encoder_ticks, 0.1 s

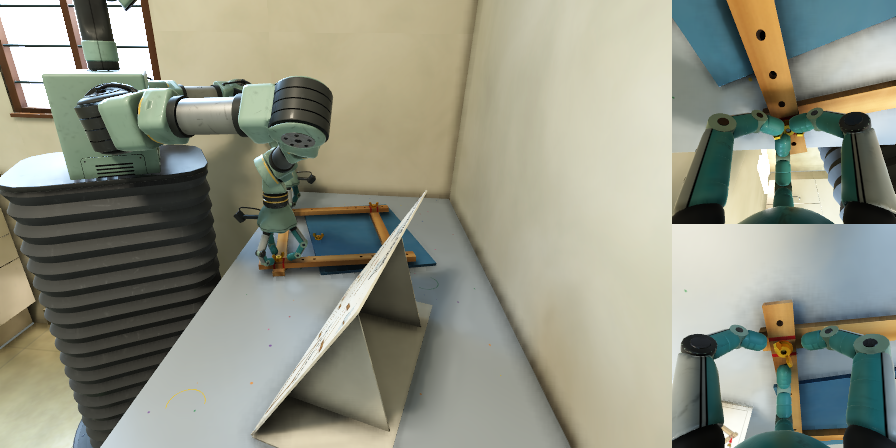R joints 101 42 -133 134 -129 70 -140, 341 -211 33, 0 0 -100, 82 57 0, 42, tips 0 -29 132, 25 15 133, -25 14 133. L joints 91 27 -114 105 -119 79 -36, 459 112 29, 0 0 -100, -6 -100 0, 10, tips 0 15 131, 8 -4 130, -12 -8 132. Torso joints 382. Base. Camera 131 -1026 500, 38 83 -41, 91 -40 1
3198,2529,540,3569,579,2842,454,42,0,-29,132,25,15,133,-25,14,133,3080,2352,751,3248,693,2951,1639,10,0,15,131,8,-4,130,-12,-8,132,382,0,0,2048

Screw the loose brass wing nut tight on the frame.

3198,2529,540,3568,580,2843,454,36,0,-23,133,20,12,133,-21,12,133,3079,2353,751,3248,692,2950,1642,0,1,7,124,-1,-8,125,-2,8,121,382,0,0,2048
